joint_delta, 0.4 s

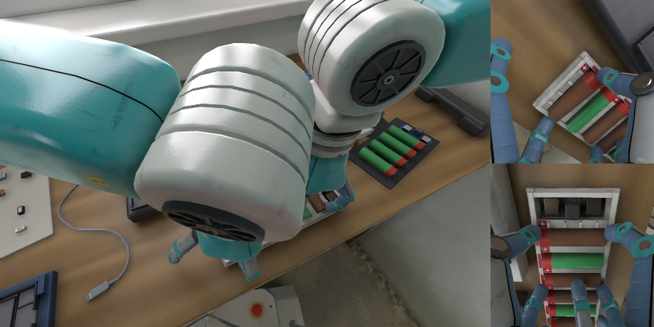R joints 52 33 -82 115 53 -84 -61, 291 -103 27, 0 0 -100, -90 44 0, 85, tips 0 -49 123, 50 0 123, 0 49 123, -49 0 123. L joints 56 10 -90 107 -136 93 129, 250 -2 24, 17 5 -98, 93 32 18, 65, tips 0 41 123, 77 0 121, 0 -37 123, -85 0 117. Torso joints 506. Base. Head -7 53. Camera 149 -9 311, 59 -7 -80, -12 -99 0

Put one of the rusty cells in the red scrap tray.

R499500499498498501500497t500501500i498500500m500498500r501500500 L500498499498499501501504t500502500i500500500m500496500r499500499 B500500500
